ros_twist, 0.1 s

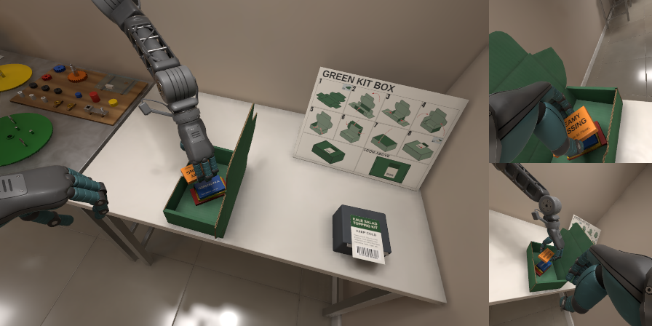R 434 -209 1088, 11 13 -99, 62 76 17, 30, tips 15 24 125, 21 69 125, 4 70 125, -12 70 121. L 527 24 922, 0 1 -100, -71 70 0, 45, tips 14 -14 124, 21 -74 126, 4 -74 125, -13 -74 122. Base. Camera 706 -321 1455, -9 60 -79, 97 24 7

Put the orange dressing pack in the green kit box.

right_twist: {linear: {x: 0.000, y: 0.000, z: 0.000}, angular: {x: 0.00, y: 0.00, z: 0.00}}
right_gripper: {position: 0.029}
right_thumb: {thumb_x: 0.000, thumb_y: 0.000, thumb_z: 0.000}
right_index: {index_x: 0.000, index_y: 0.000, index_z: 0.000}
right_middle: {middle_x: 0.000, middle_y: 0.000, middle_z: 0.000}
right_ring: {ring_x: 0.000, ring_y: 0.000, ring_z: 0.000}
left_twist: {linear: {x: 0.034, y: 0.006, z: -0.001}, angular: {x: -0.01, y: -0.05, z: -0.07}}
left_gripper: {position: 0.030}
left_thumb: {thumb_x: 0.000, thumb_y: 0.000, thumb_z: 0.000}
left_index: {index_x: 0.000, index_y: 0.000, index_z: 0.000}
left_middle: {middle_x: 0.000, middle_y: 0.000, middle_z: 0.000}
left_ring: {ring_x: 0.000, ring_y: 0.000, ring_z: 0.000}
cmd_vel: {linear: {x: 0.000, y: 0.000}, angular: {z: 0.00}}
